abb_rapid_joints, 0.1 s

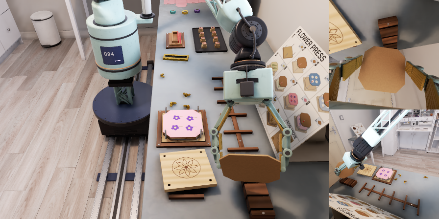R joints -35 57 71 -66 29 -72, 1064 551 127, 73 -3 -69, 23 95 21, 139. Torso joints 22. Base. Camera 1473 364 674, -75 -4 -65, -2 100 -4
MoveAbsJ [-35.4,56.5,71.1,-66.4,28.8,-71.8], vmax, fine, tool0;
g_MoveTo 138.6;
Set_torso [22.3];
Set_base [0.0,0.0,0.0];

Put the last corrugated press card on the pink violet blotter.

MoveAbsJ [-34.5,54.5,71.7,-50.2,30.1,-80.0], vmax, fine, tool0;
g_MoveTo 128.9;
